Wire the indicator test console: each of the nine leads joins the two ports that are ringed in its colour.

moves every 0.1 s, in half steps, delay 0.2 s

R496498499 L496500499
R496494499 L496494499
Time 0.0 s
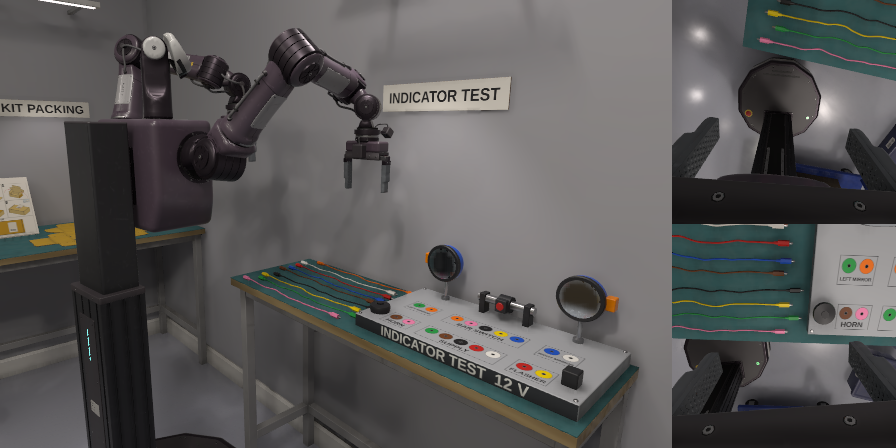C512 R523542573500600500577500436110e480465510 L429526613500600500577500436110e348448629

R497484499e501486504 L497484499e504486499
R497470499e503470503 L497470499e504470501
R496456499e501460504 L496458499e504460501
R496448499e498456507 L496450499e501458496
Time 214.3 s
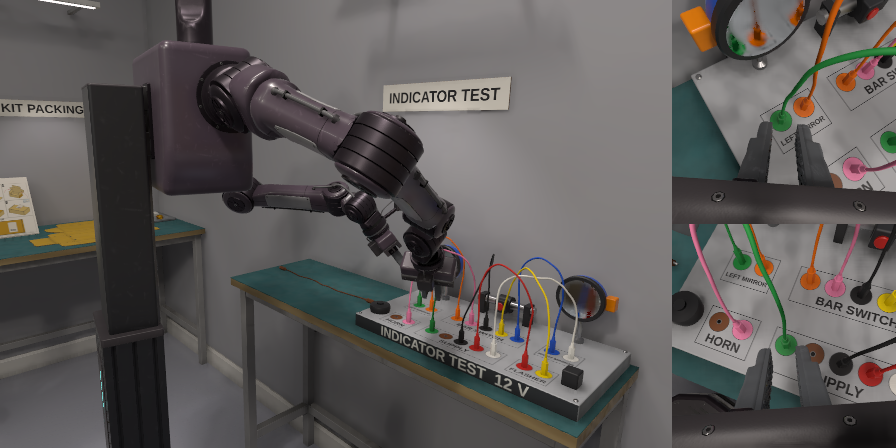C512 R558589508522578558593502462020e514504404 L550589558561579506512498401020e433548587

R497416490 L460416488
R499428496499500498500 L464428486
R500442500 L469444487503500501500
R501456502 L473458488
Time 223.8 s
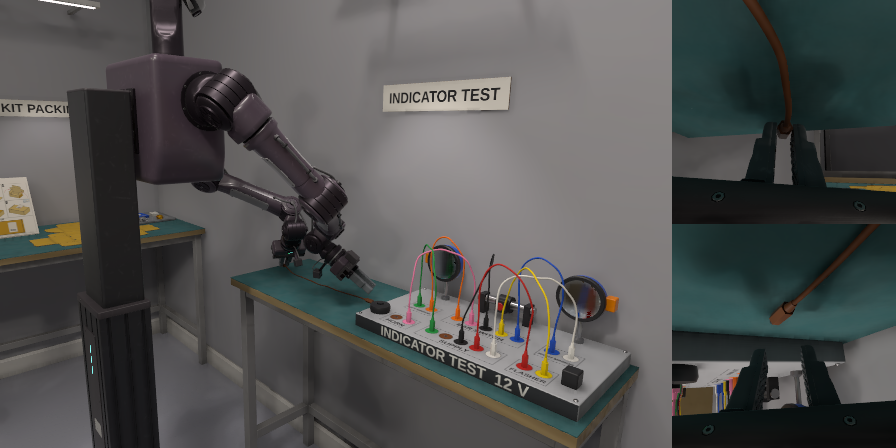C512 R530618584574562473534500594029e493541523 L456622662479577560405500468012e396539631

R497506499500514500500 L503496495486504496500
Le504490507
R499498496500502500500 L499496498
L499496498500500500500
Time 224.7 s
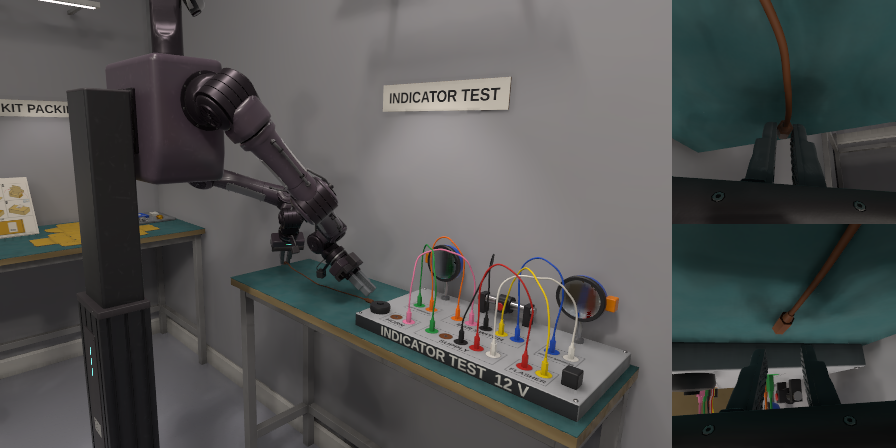C512 R530620584570562464545500589029e489542528 L457621662485585551404500472012e393537635

R496524499
R496530501
R498522501
R499512498
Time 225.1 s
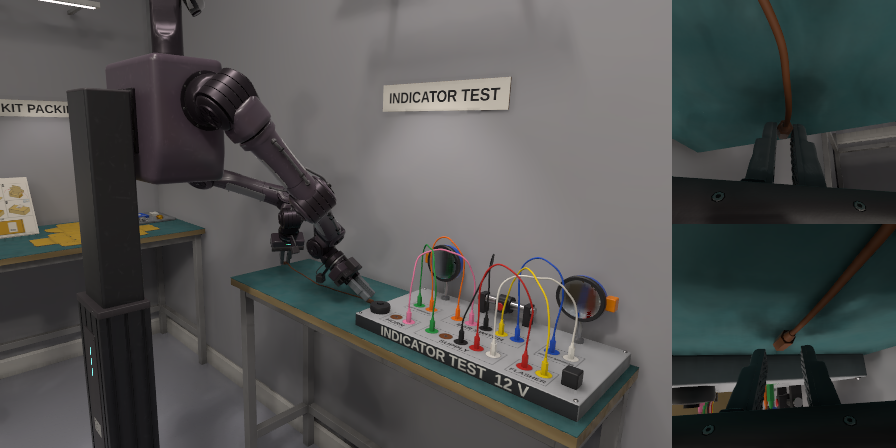C512 R529625584570562464545500589029e487542531 L457621662485585551404500472012e393537635

hold
R499506496500500500500
R499506496500500500472
hold
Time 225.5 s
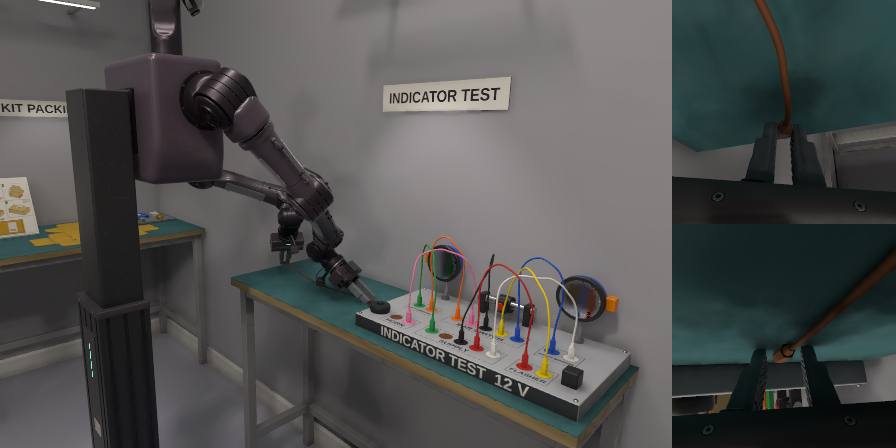C512 R529626584571561464545500589028e486542533 L457620662485585551404500472012e393537635

hold
hold
hold
hold
hold
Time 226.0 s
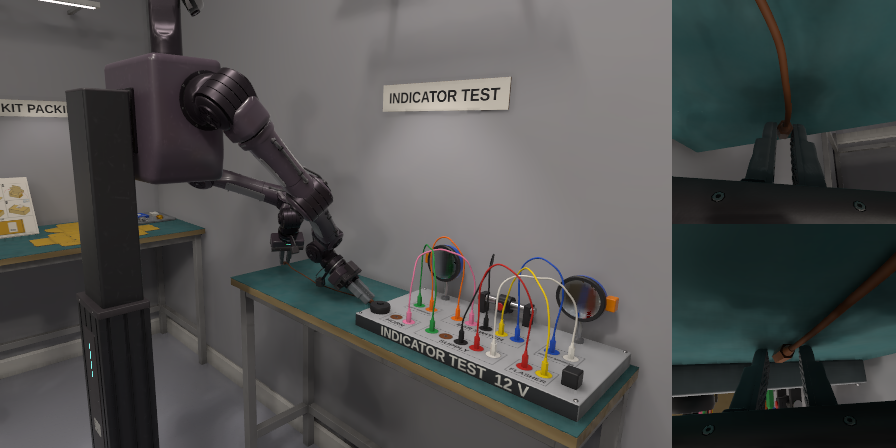C512 R529626585571560464545500589012e486542533 L457621662485585551404500472012e393537635

hold
hold
hold
hold
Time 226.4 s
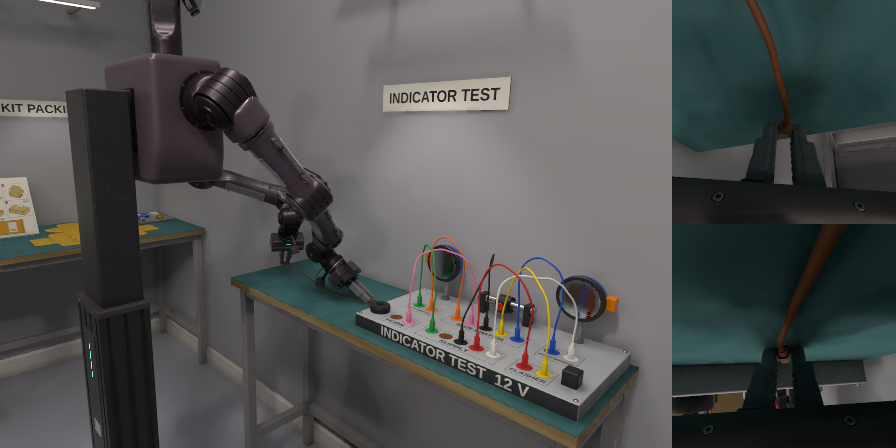C512 R529626585571560464545500589012e486542533 L457621662485585551404500472012e393537635

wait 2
R498504494507500502500 L501496496499496496500
R498500492513500500500 L502494493498492492500
R495494491519502500500 L505490490498488486500
R494488487525504500500 L505488484496484480500
R492478488535504497500 L506484479494476475500
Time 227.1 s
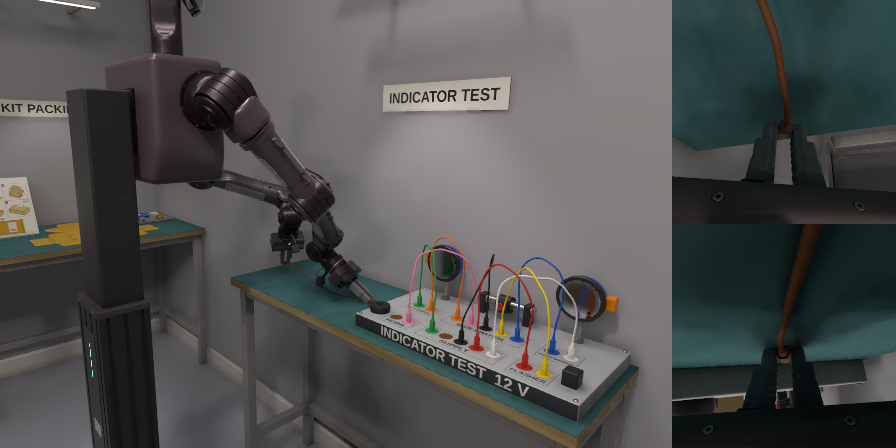C512 R529626584571563468545494589012e489542528 L458620661487586549405503468012e391538635

R489472487543504497500 L509478476494470468500
R489468487548506499500 L510476474492466463500
R489464487554508504500 L514472472491464459500
R485462486557506507500 L516468472489462459500
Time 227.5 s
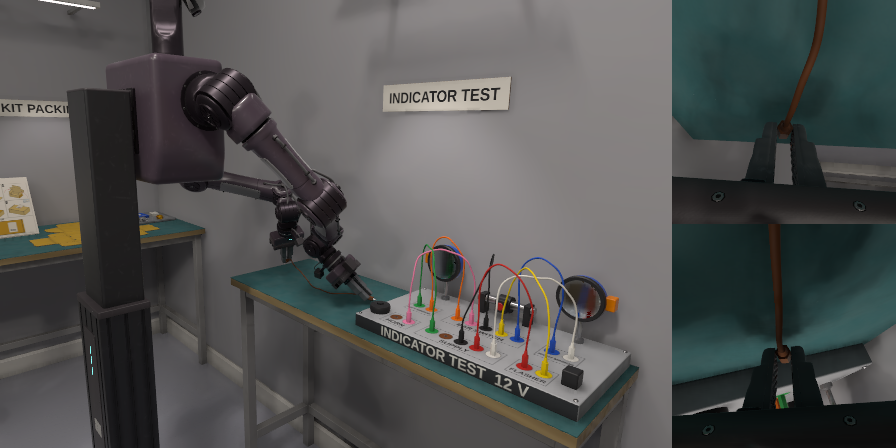C512 R527621582571569484548469582012e497541511 L460616657496590544416521450012e383541635

R485460486556506509500 L517466469489462459500
R486456490552508513500 L518464465488462458500
R486452490552508517500 L520460464488462458500
R484448490550508524500 L521452462487460460500
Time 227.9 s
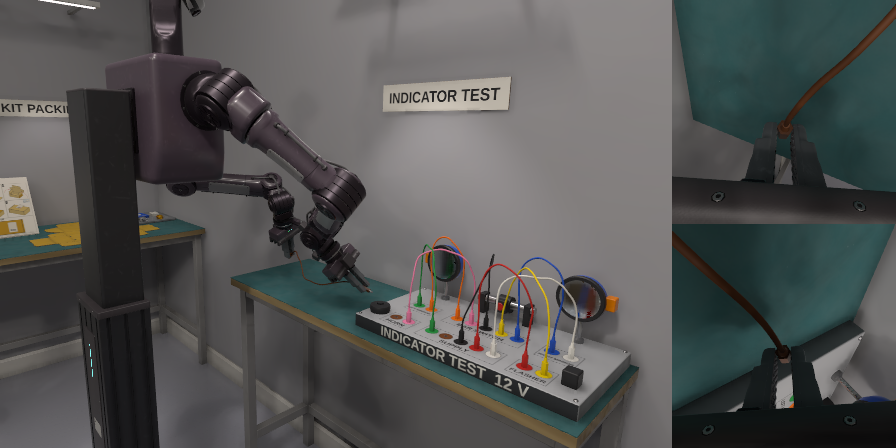C512 R524613579566574511555442560012e506530493 L464609650513592538444539427012e374544633

R483446493547510529500 L522446457485460461500
R484444495542512533500 L524442450484462463500
R484440497539514536500e496464442 L525436448484462463500
R483436499534516540500e500462456 L526430443483462466500
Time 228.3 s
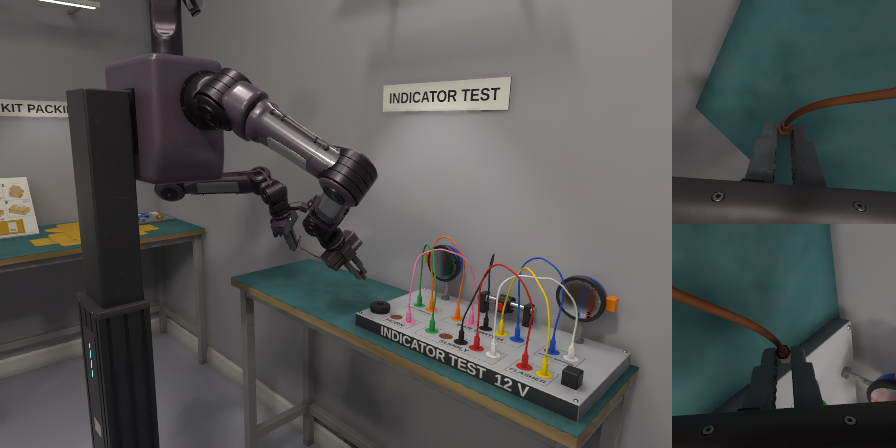C512 R522603578555577532568436536012e507523480 L468600643528589536477542412012e368547629

R482430504531516543500e502460466 L527426441481464468500
R481424506527518546500 L528424436480464471500
R482420508524520547500 L527424435479464473500
R482424510520518544500 L525430440479468475500
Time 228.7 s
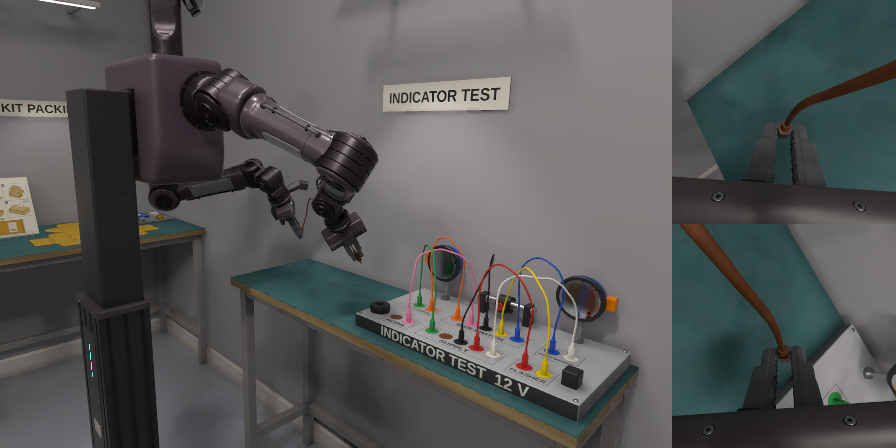C512 R518587578534580550590457508012e507512467 L475583629542584534518529406012e369555616

R485428511517518539500 L520438445482472476500
R487438513512516532500 L515450455484476482500
R489450510510512524500 L512460465487482485500
R490464507507508517500 L508472474490488489500
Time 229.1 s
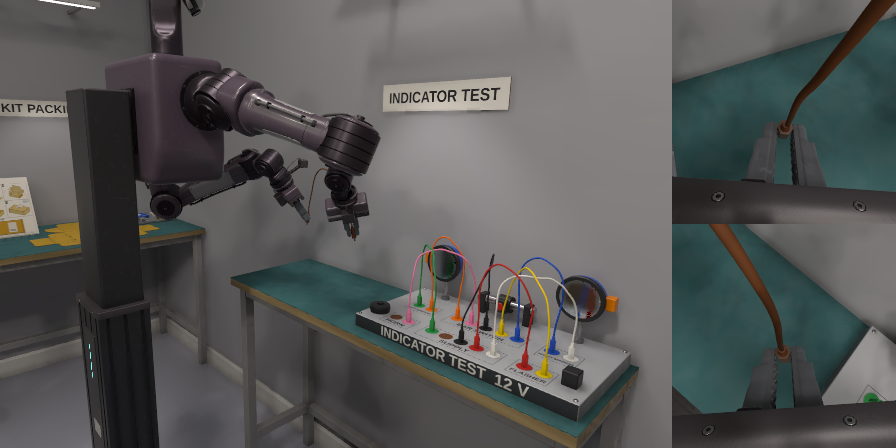C512 R514570580516580558599487491012e507506465 L481569616550581532544509411012e374558609

R494474506504504511500 L503482484493492492500
R495486504502502506500 L499490492
hold
hold
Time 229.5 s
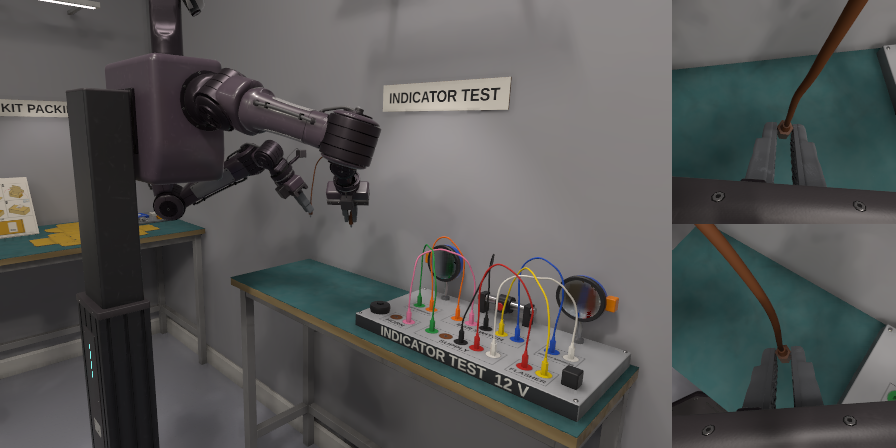C512 R513563581509579560599500485012e508505464 L483563611553579531552499415012e376558608

hold
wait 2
R496498501 L496500501500498500500
hold
hold
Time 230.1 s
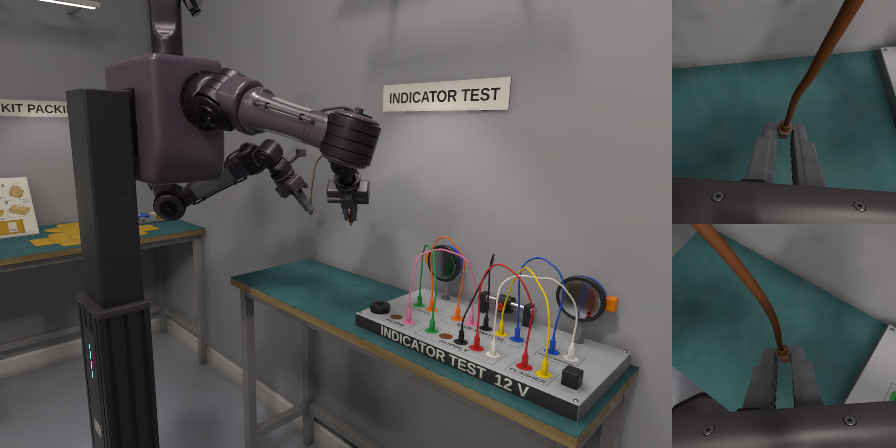C512 R513563581509579561599500485012e508505464 L483563611552579532552499415012e376558608

L498498501
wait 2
B500495498
B501486493
B501476488
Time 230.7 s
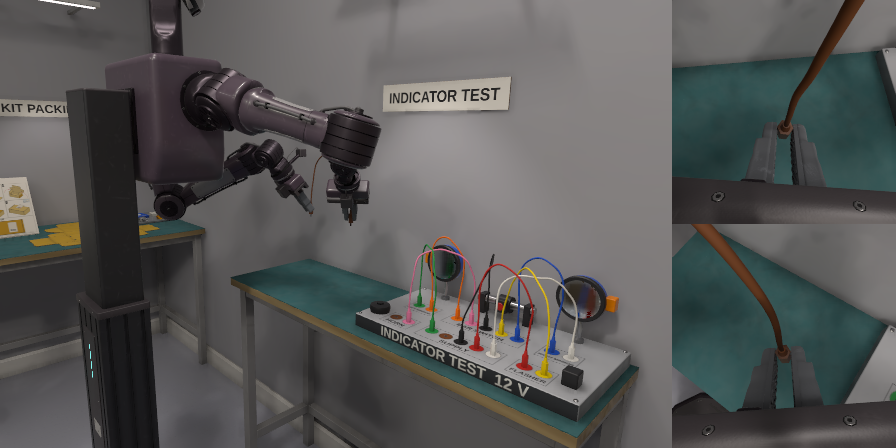C512 R513563581509579561599500485012e508505464 L483563611552579532552499415012e377558608

B501467484
R506500492 B501459480
B501452476
B500448474
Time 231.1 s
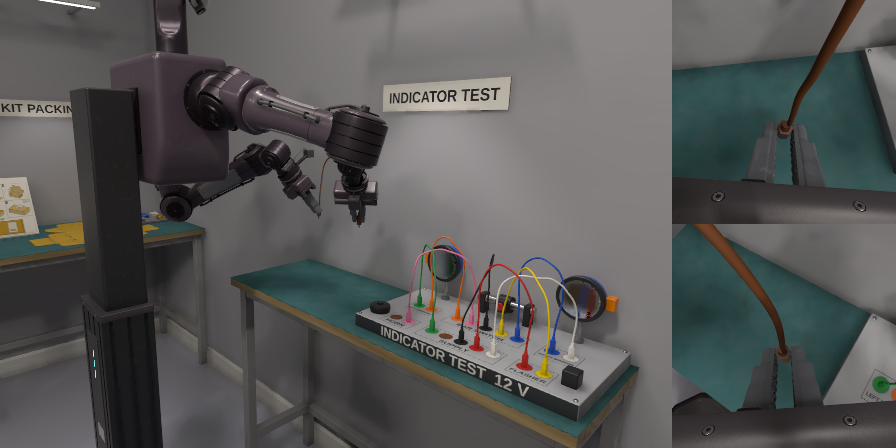C512 R523563569512579560598500481012e514505449 L494563600554579529549499413012e390558599

B500446473
B501445473
B501445473
B501448474
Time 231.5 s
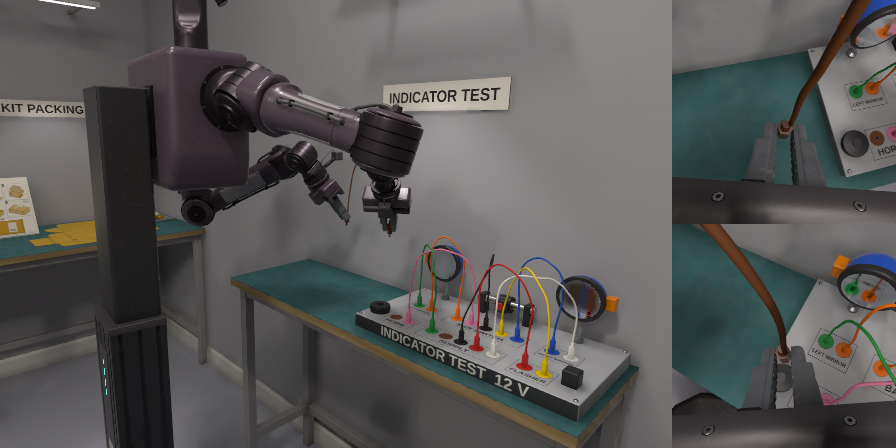C512 R539563545516579559597500474012e521505429 L513563577555579526543500410012e406558586

B501453476
B501458479
B500465483
B500474488
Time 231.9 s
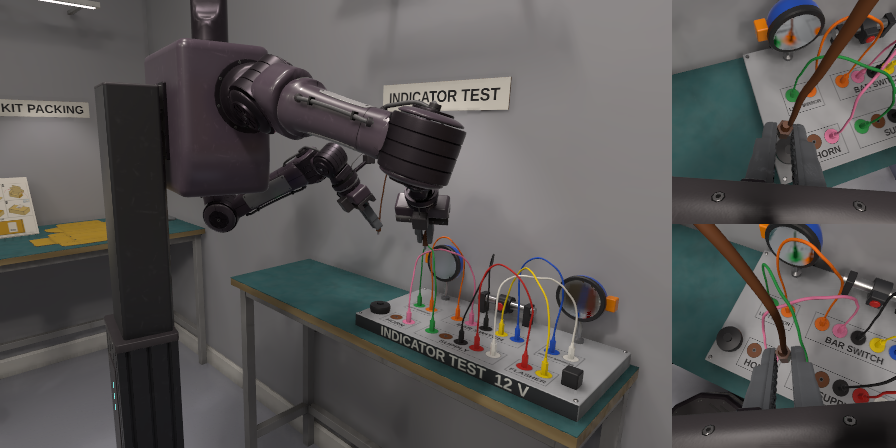C512 R558564513521579558594500466012e529505397 L534563547557579521535500406012e430558565

B501484492
B501493496
hold
hold
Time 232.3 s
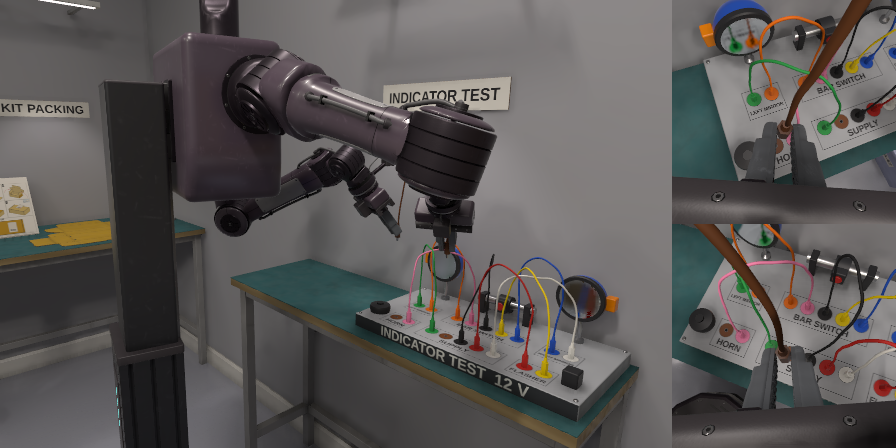C512 R563563500523579557593500463012e531505388 L541563536558579519532500405012e436558558

hold
hold
hold
hold
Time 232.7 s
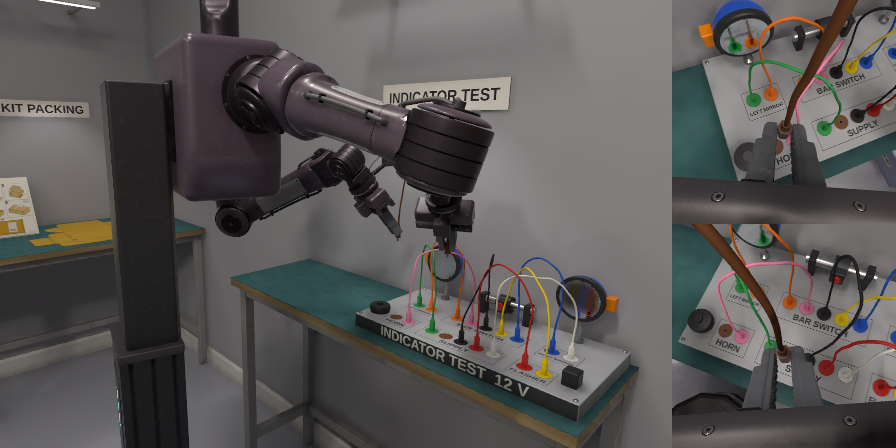C512 R563563501523579557593500463012e531505388 L541563537558579519531499405012e437558558

hold
hold
hold
hold
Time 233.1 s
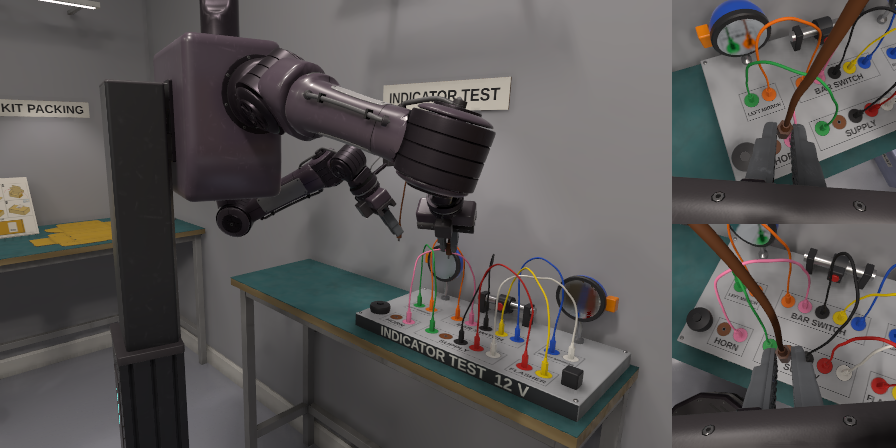C512 R564563500523579557593500463012e531505388 L541563536558579519531500405012e437558558

hold
R497506497 L495502497500496500500
R497514497 L491506497500492500500
R497524499501500502500 L484510495499488498500
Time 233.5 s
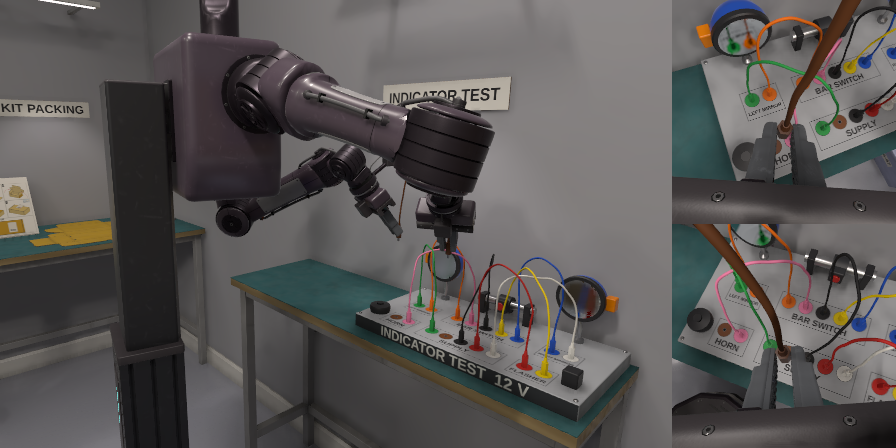C512 R563563500523579557593500463012e531505387 L541563536558579519532499405012e437557559

R498534501 L480514490499482498500
R497546503503500501500 L477522488500478500500
R500556506 L475530489498476501500
R503566510501500502500 L478544490497476499500
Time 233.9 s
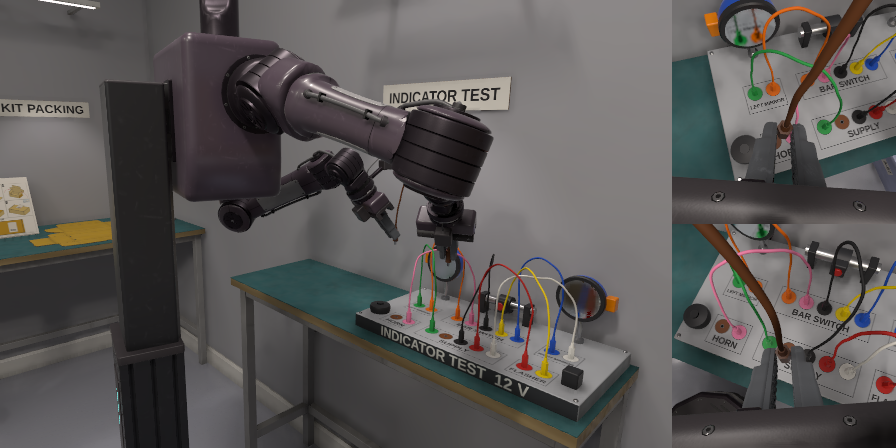C512 R564570500522579557593501463012e530507388 L538566534556579526542499409012e439554566

R503572516 L486558494499476498500
R505572522 L495570504500482500500
R506572525 L504578507498488501500
R506570525 L513586513498494501500
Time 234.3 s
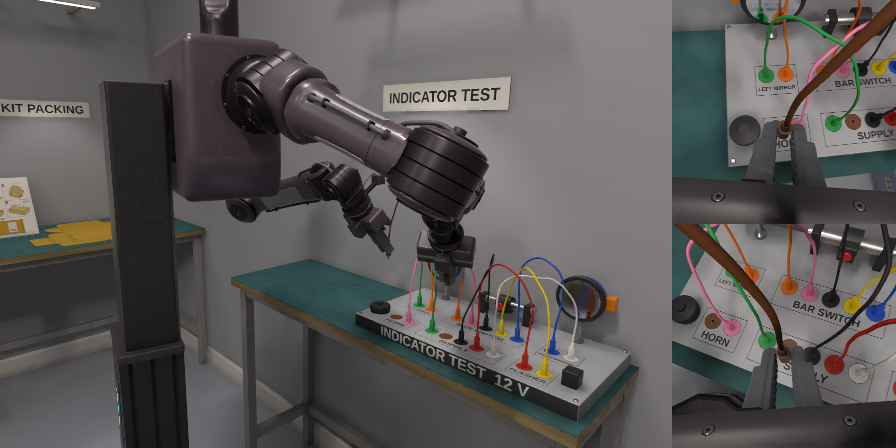C512 R565585503521579558593503463012e531516392 L535577532551578535558499418012e443549574

R505568522 L518590517
R504560520 L520586517
R503552516 L518576515
R502540514 L513560513
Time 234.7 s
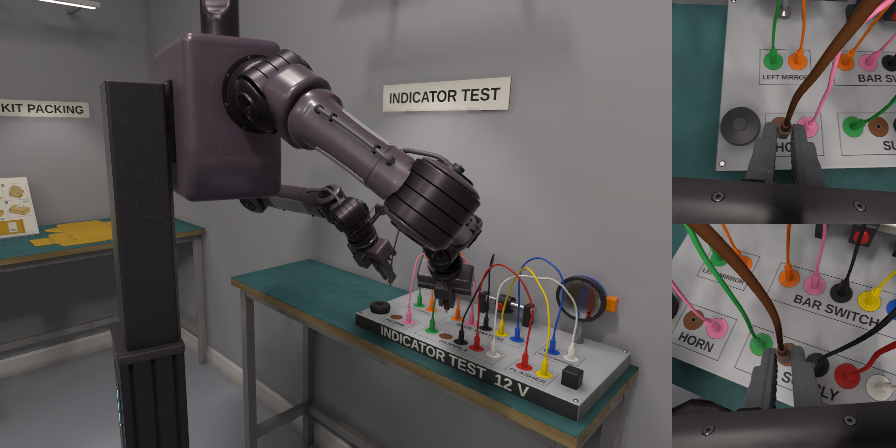C512 R567601508521579558593503463012e530525399 L538597535549579537561499421012e450543579

R501530510e504512520 L509544510
R499518504 L506528504499498498500
R499506503 L501516502
R496502501 L498506501500500500500
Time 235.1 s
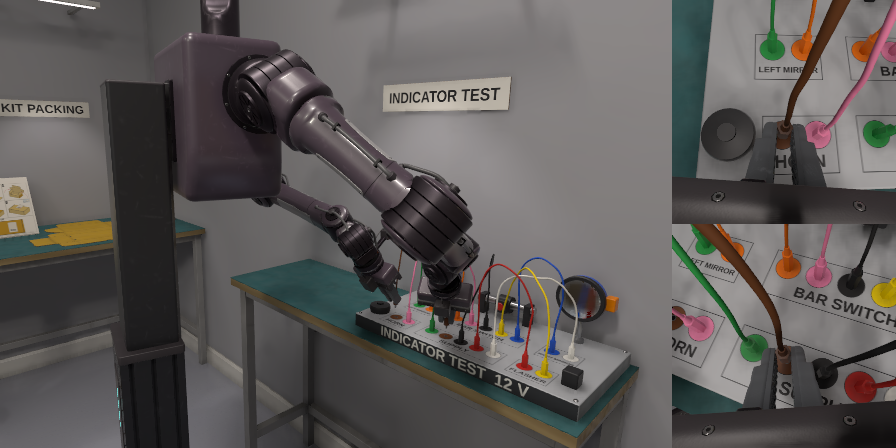C512 R568610510521579558593503463012e531528403 L542609538549579537561498421012e454541579

hold
hold
hold
R498506501 L499506503
R498512501 L499512503
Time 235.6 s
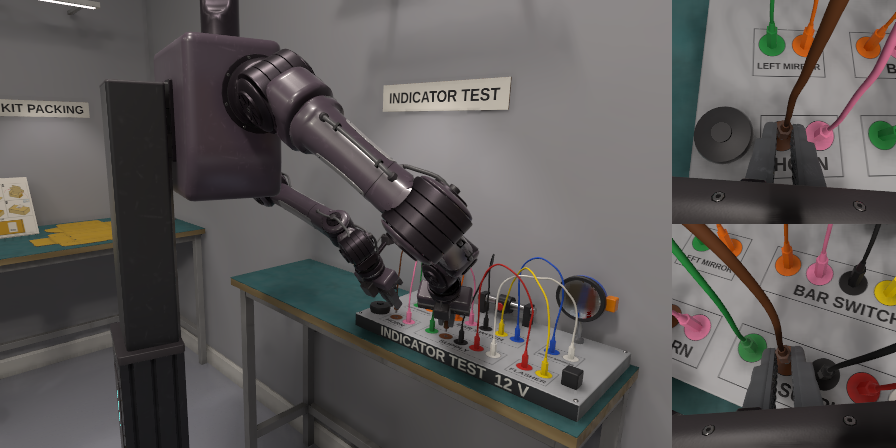C512 R568611511521579558593503463012e531528403 L542611538549579537562498421012e454541579

R497512499 L498512501
R497510499 L497510499
R497510499 L496510501e510496499
R497510499 L496510501
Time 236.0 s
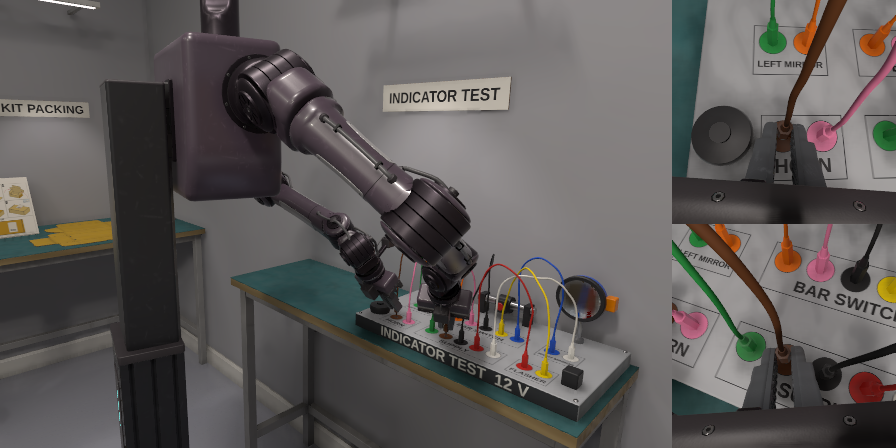C512 R568613511521579558593503463012e530529403 L542613538549579537562498421012e455541578

R497514497498502501500 L494512502501500502500
R495516497 L494514502
R495516497496500501500 L495514504
hold
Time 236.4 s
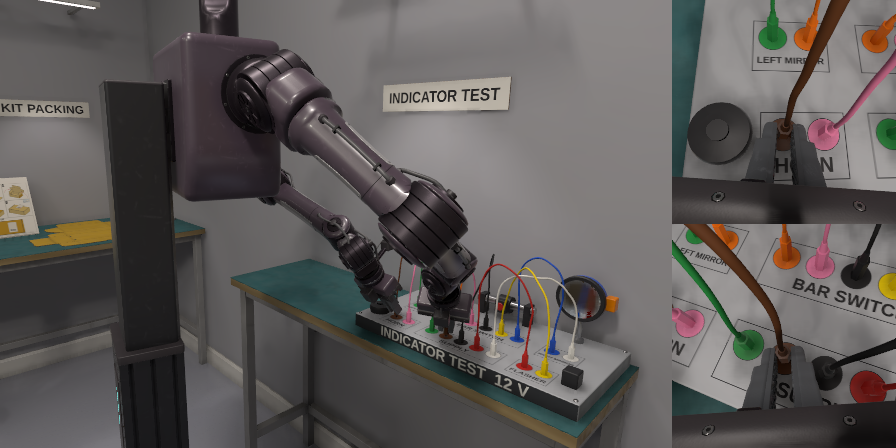C512 R568615510522578558592502462012e530530404 L542615538550578537562498422012e456540578

hold
R494520496 L495516504497500505500
R494524494495500504500 L493520504
R493526492493500504500 L493524504
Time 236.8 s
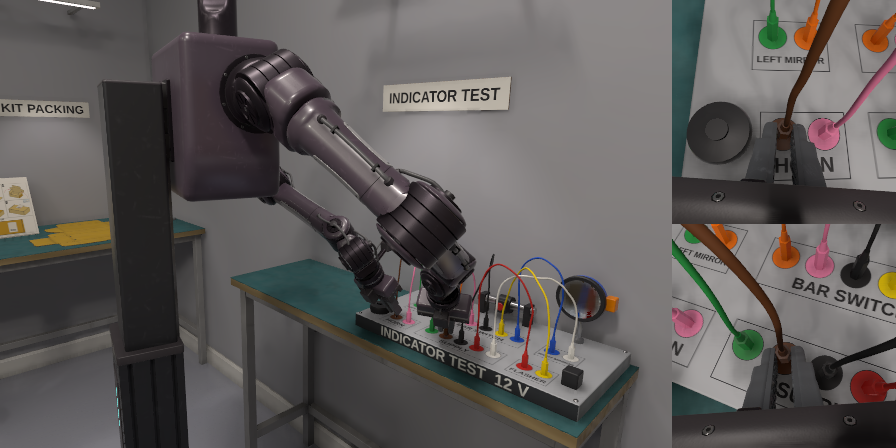C512 R568615510522578558593502462012e530530404 L542615538550578537562498422012e456540578

R493530492 L493526504500502506500
hold
hold
hold
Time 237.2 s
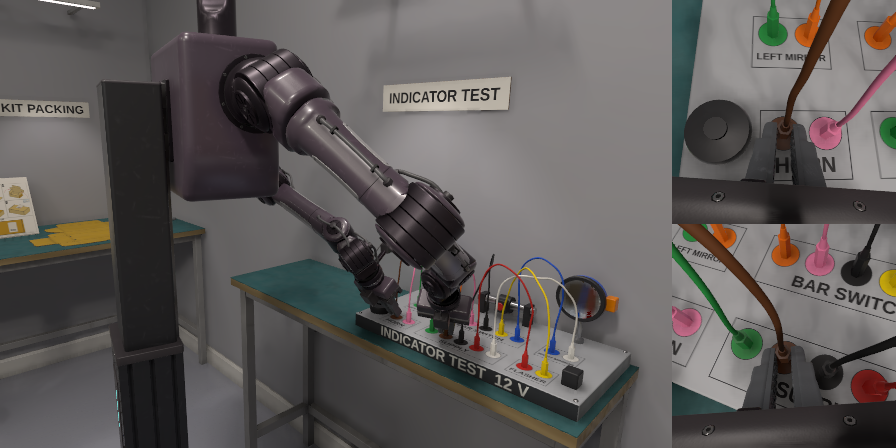C512 R568616510522578558593503462012e530531405 L542616538549579537562498421012e457540578

R493524492492500502500 L491520505
hold
R494512496496500501500 L495510504499500503500
R497502499500500500510 L496502501498500501510
R498498501500500500508 L496500501500500500508
hold
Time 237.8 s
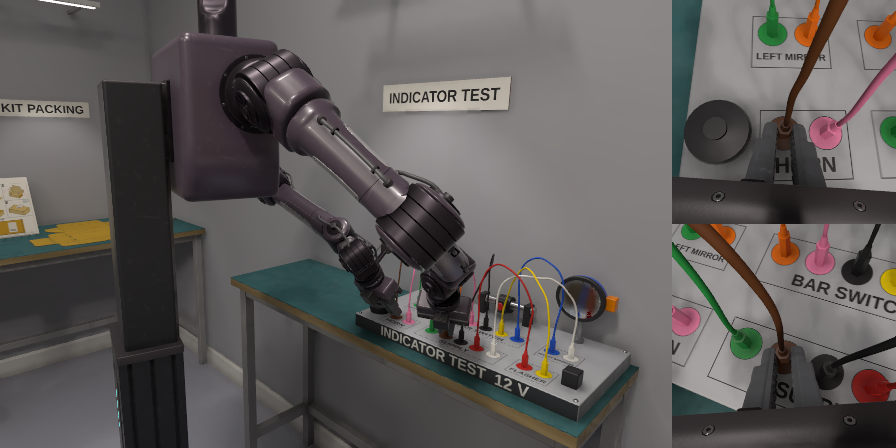C512 R568616510522578558593502462012e529531404 L542616538550578537562498421012e456540578

hold
hold
L496498501
hold
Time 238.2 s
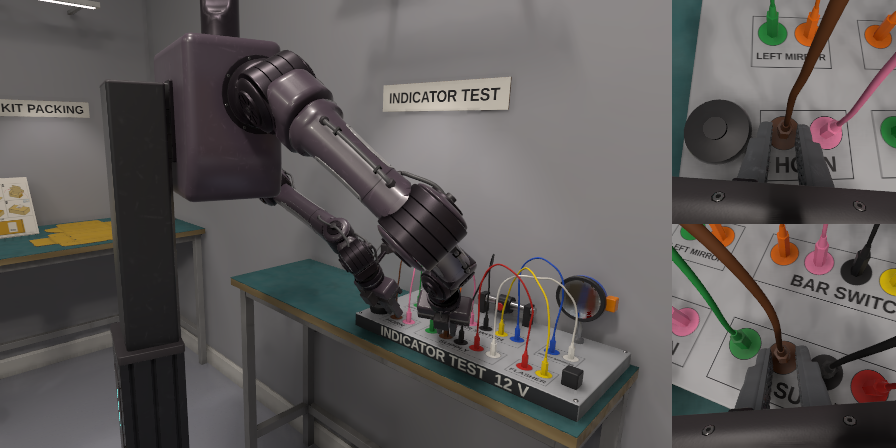C512 R568616510522578558592502462019e529531404 L542616538550578537562498421020e456540578

R497496497 L497496499
R496492495 L496492499
R494482494 L492482496
R493472492 L488472495
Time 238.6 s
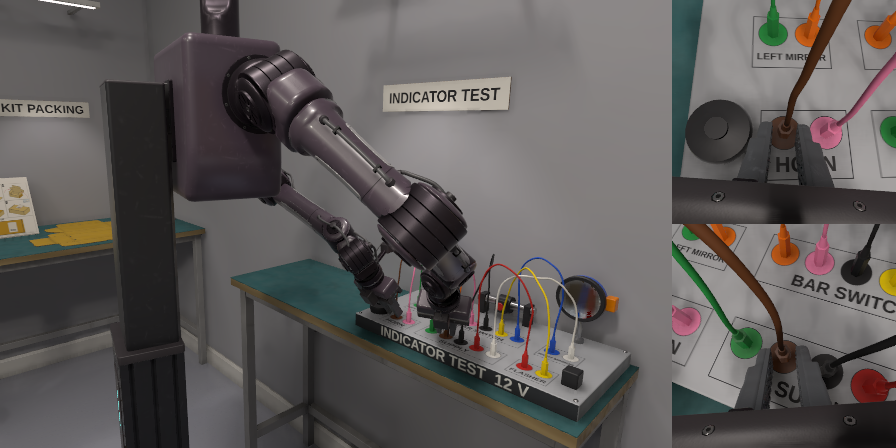C512 R568616510522578558593502462019e529530404 L542616538550579537562498421020e456540578

R491458486 L484458490
R489444480 L481444487
R488428476 L479430486
R488416475500500500517 L476418483500500500507
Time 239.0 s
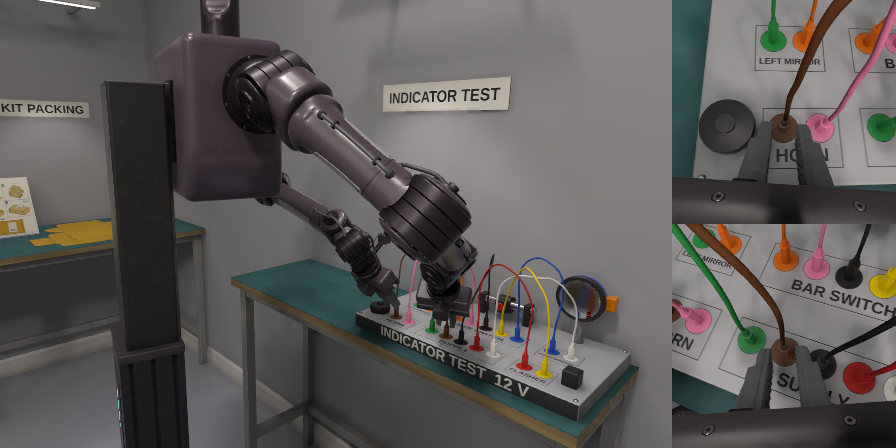C512 R566606507522578558592502462019e529525398 L539607536550579537562498421020e453541580

R487408473 L473410481
R488404475500500500535 L474406483500502500521
R488404483e505446475 L482410489500506500500
R491408490 L491418497502510499517
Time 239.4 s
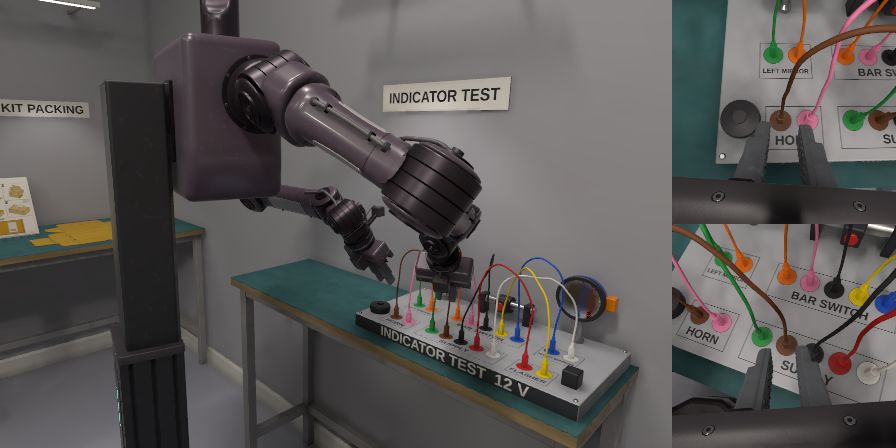C512 R564587501522578558592502462030e529514389 L534587532550579536561498421038e445546577

R493420498497498499500 L502428506502516499500
R495434504 L509438510501522502500
R497448509499500498500 L518450515501524502500
R499460509499500498500 L521460519502524499500
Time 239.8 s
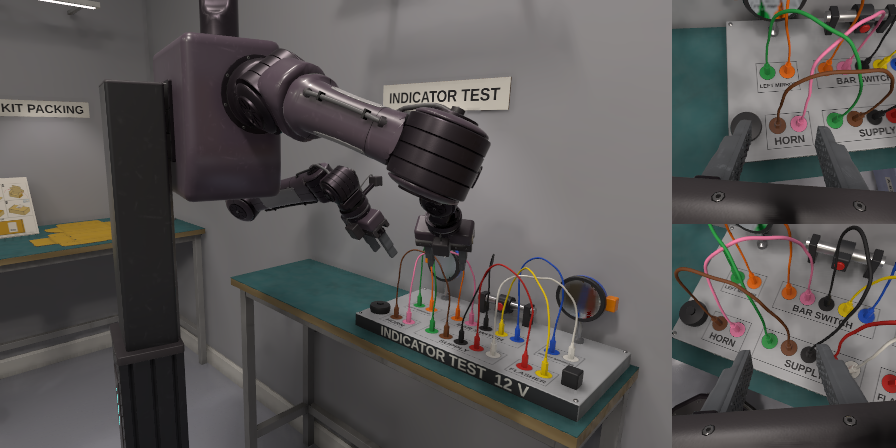C512 R563569500522579557593501462054e530506387 L534571532553579530551499414055e439552571

R499476509 L521470519502522499500
R498488507 L518480515502520499500
L512486511502514499500
L507490508500508500500
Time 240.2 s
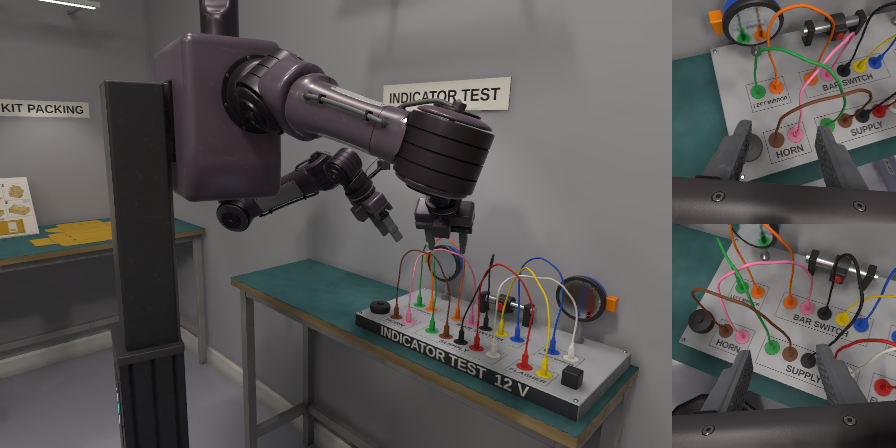C512 R563563501523579557593500462054e531506388 L539564536557579521535500406055e436556562

L501494504499504498500
hold
hold
L499500503500500500500
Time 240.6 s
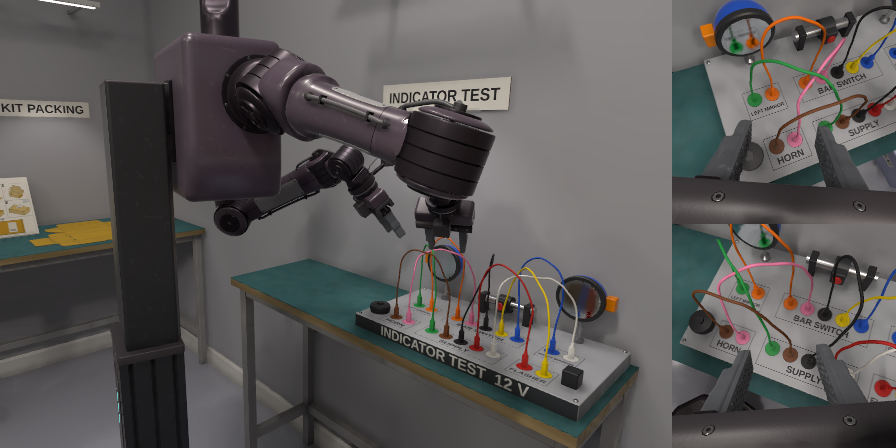C512 R563563501523579557593500462054e532506388 L540563537559579519531500405055e435557560

L498500501
R498498501 B499500500
B491501500
B477502500
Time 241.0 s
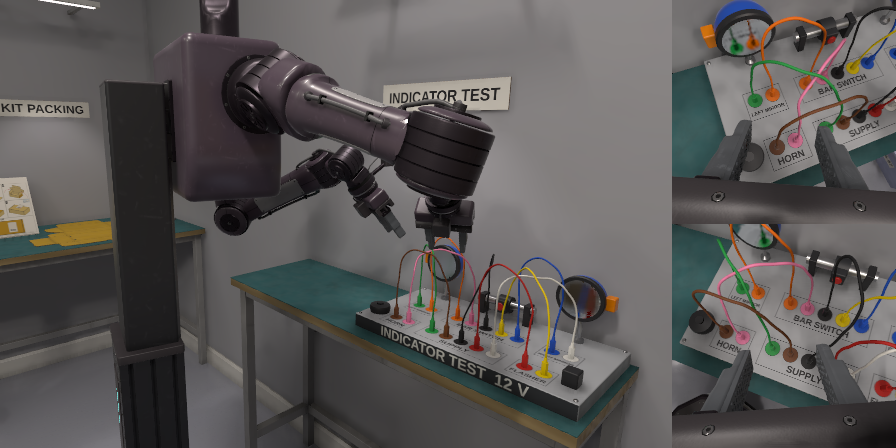C512 R563563501523579557593500462054e531506388 L540563537559579519531500405055e435557560

B462504500
B452505499
B446506499
B446506500
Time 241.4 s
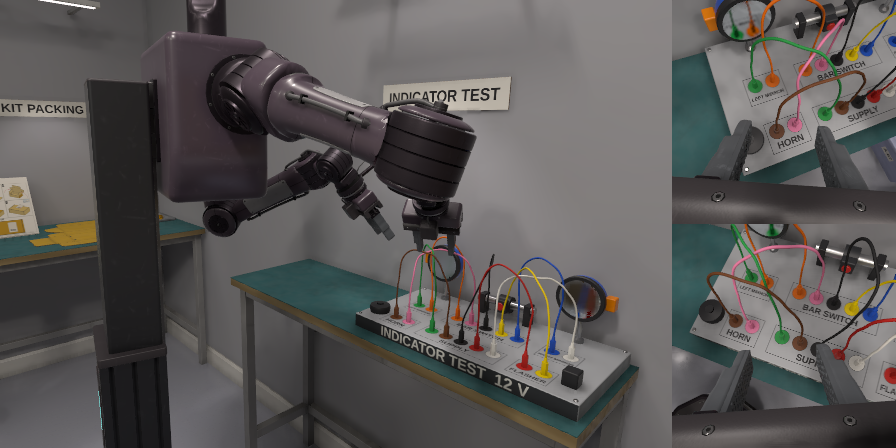C512 R550563495523579557593501462054e518505382 L527563531558579519531500405055e421557554

B453505500
B464504500
B480502500
hold
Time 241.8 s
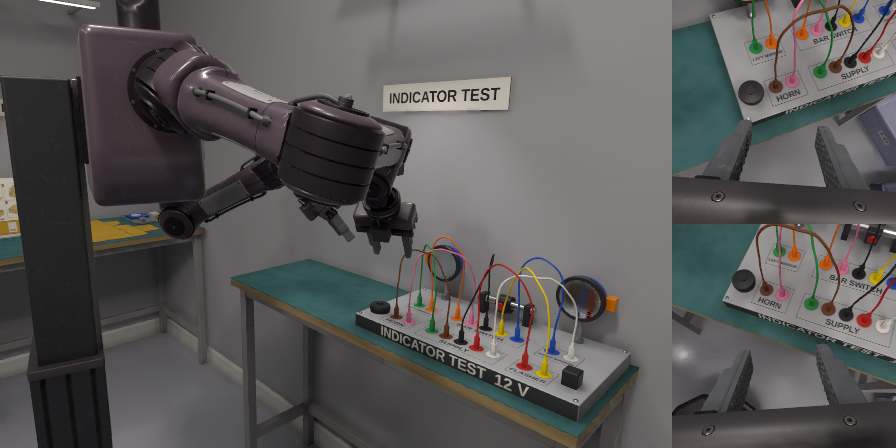C512 R529563486523578557593500462054e499506374 L506563522559578519531500405055e403557546

hold
hold
hold
hold
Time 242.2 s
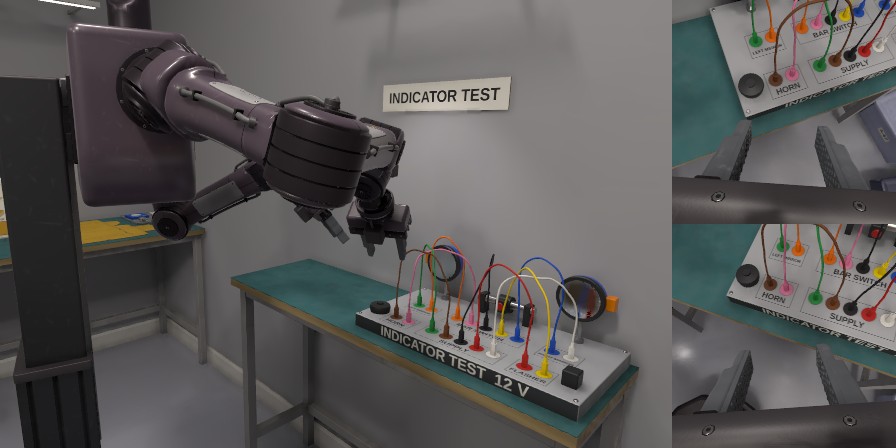C512 R530564486523579557593501462054e497506373 L507564522558579519531500405055e401557545

hold
hold
hold
hold
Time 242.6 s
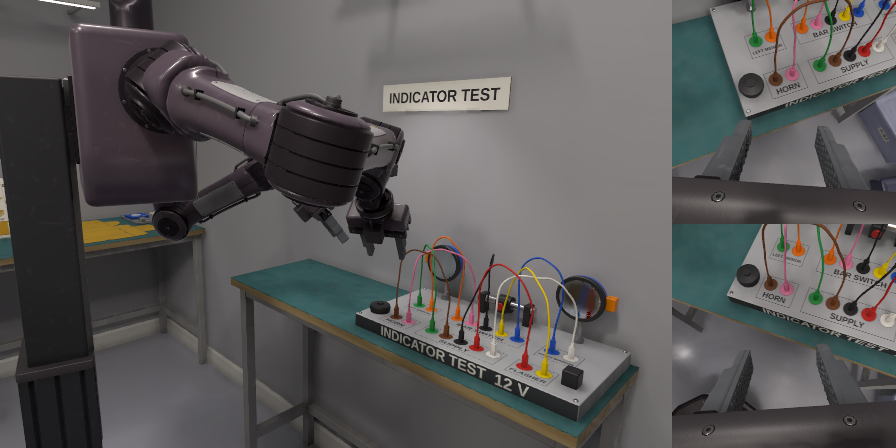C512 R529563486523579557593500462054e497506373 L506563522559579519531500405055e401557545

hold
hold
hold
hold
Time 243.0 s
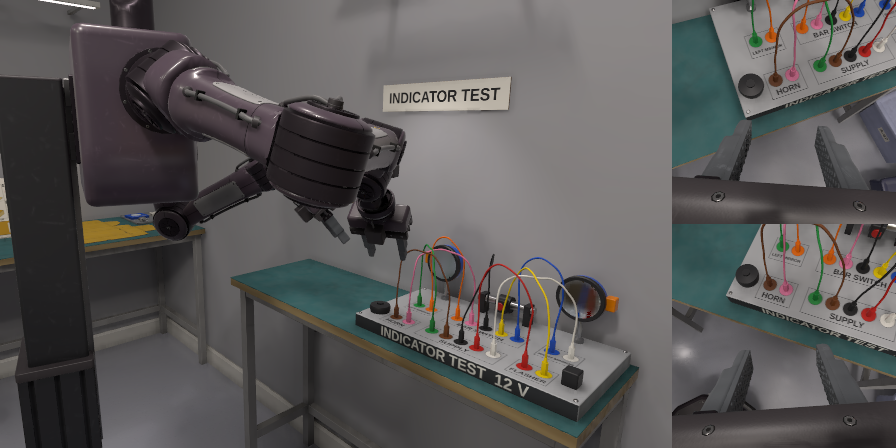C512 R529563486523579557593501462054e497506373 L506563522559579519531500405055e401557545

hold
hold
hold
hold
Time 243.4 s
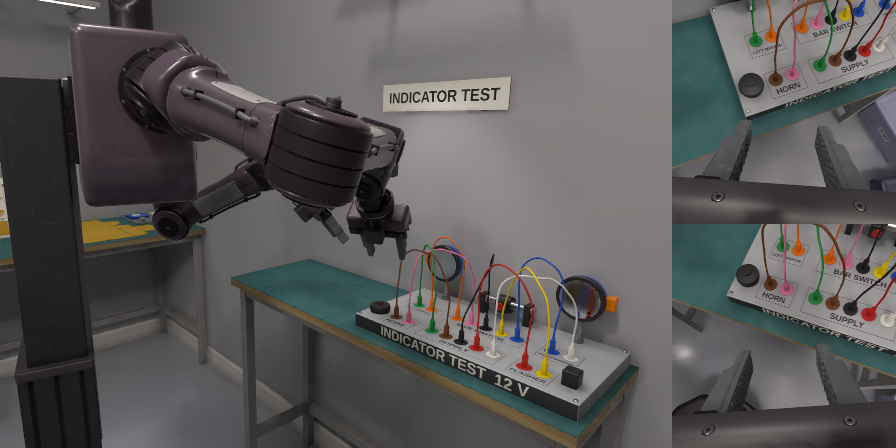C512 R529563486523579557593500462054e497506373 L506563522559579519531500405055e401557545

hold
hold
hold
hold
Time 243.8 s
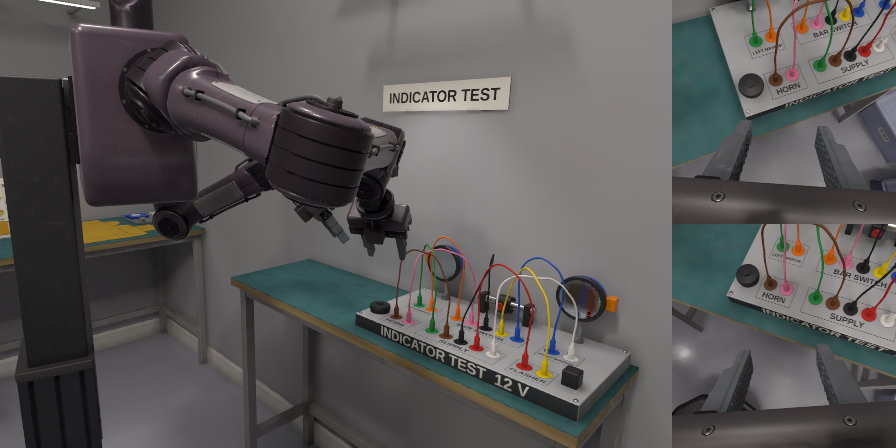C512 R529563486523579557593500462054e497506373 L506563522559579519531500405055e401557545

hold
hold
hold
hold
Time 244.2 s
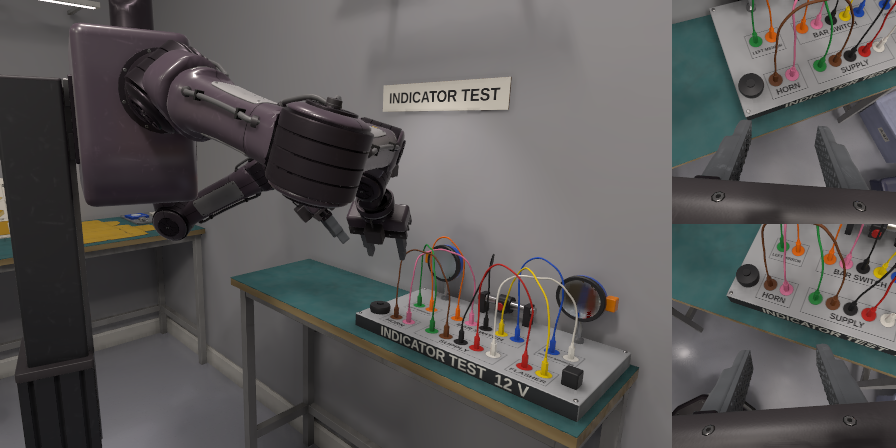C512 R529563486523579557593500462054e497506373 L506563522559579519531500405055e401557545

done
